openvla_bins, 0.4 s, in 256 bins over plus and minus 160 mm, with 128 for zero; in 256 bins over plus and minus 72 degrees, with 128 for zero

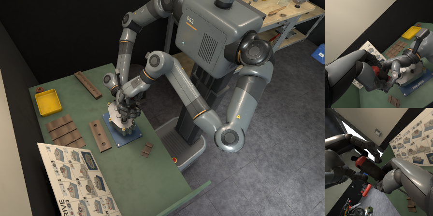R -106 5 861, 93 35 -14, -37 75 -55, 4, tips 17 37 123, 24 57 125, 6 57 125, -14 57 121. L -129 -34 822, -10 57 82, 90 -30 32, 40, tips 17 -19 123, 26 -75 125, 6 -75 125, -13 -40 67. Base. Camera 1807, 10 -57 -82

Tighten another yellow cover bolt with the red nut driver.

128 128 128 128 128 128 9 128 128 128 128 128 128 128 128 128 128 128 128 129 129 127 121 168 185 50 128 119 128 127 138 128 128 137 128 128 128 128 128 128 128
